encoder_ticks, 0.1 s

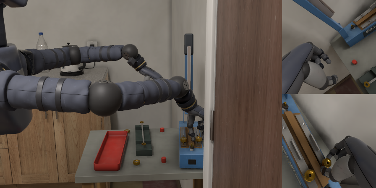R joints 86 18 -92 60 -109 54 -151, 719 -71 81, -3 -1 -100, 95 32 -4, 12, tips 18 29 124, 15 66 125, 7 45 63, -10 43 56, -22 42 51. L joints 87 57 -82 95 72 -61 28, 621 275 152, 0 0 -100, -97 24 0, 19, tips 15 -23 125, 15 -70 126, 6 -43 74, -10 -41 66, -22 -39 59. Torso joints 680. Base. Camera 374 -1163 525, 13 96 -24, 99 -14 -2
3021,2254,1006,2731,813,2660,335,12,18,29,124,15,66,125,7,45,63,-10,43,56,-22,42,51,3033,2693,1110,3130,2866,1350,2369,19,15,-23,125,15,-70,126,6,-43,74,-10,-41,66,-22,-39,59,680,0,0,2048

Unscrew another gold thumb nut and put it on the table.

3019,2232,1009,2744,701,2736,557,12,17,28,124,15,66,125,7,44,63,-11,43,56,-21,41,51,3032,2693,1110,3129,2867,1351,2368,19,15,-23,125,15,-70,126,6,-43,74,-10,-41,65,-21,-39,59,680,0,0,2048
